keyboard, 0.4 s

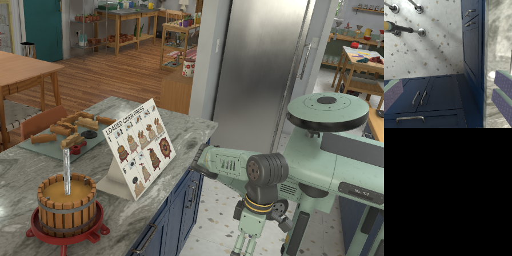R 210 604 620, 0 100 0, -41 0 -91, 120. Base. Camera 808, 5 41 91, 99 -13 0

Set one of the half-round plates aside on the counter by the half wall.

> r34
